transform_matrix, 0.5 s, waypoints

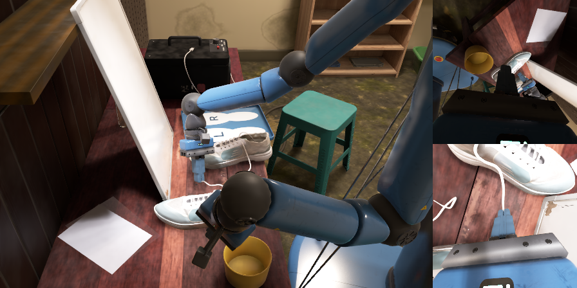R 553 -66 41, -19 44 -88, 71 68 19, 1. L 416 286 231, 31 -38 -87, 82 -35 44, 0. Base. Camera 293 772 825, 19 -78 -60, -97 -25 1
right matrix: -0.675 0.714 -0.187 0.553 0.592 0.675 0.440 -0.066 0.440 0.186 -0.878 0.041; gripper: 0.001
left matrix: 0.474 0.824 0.310 0.416 0.857 -0.351 -0.377 0.286 -0.202 0.444 -0.873 0.231; gripper: 0.000
base: 0.000 0.000 0.000

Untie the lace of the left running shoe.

right matrix: -0.675 0.714 -0.187 0.553 0.592 0.675 0.440 -0.066 0.441 0.186 -0.878 0.041; gripper: 0.029
left matrix: 0.474 0.824 0.310 0.416 0.857 -0.351 -0.377 0.286 -0.202 0.444 -0.873 0.232
